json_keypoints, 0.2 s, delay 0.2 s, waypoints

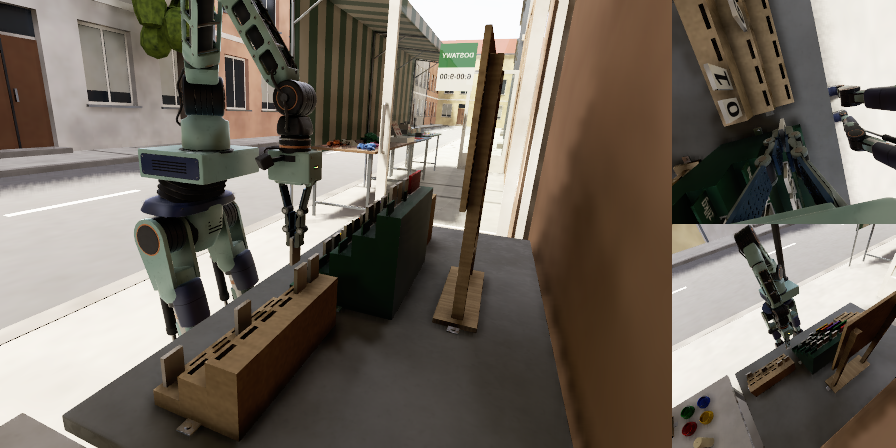R 418 -205 162, 1 -1 -100, -100 5 -2, 6. Base. Camera 763 -888 422, -33 90 -29, 93 36 4
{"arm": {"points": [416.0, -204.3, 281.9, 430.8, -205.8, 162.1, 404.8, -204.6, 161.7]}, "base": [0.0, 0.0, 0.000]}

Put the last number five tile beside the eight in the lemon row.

{"arm": {"points": [402.4, -62.3, 253.5, 412.8, -63.2, 133.5, 392.7, -62.1, 133.5]}, "base": [-0.5, -0.1, 0.000]}
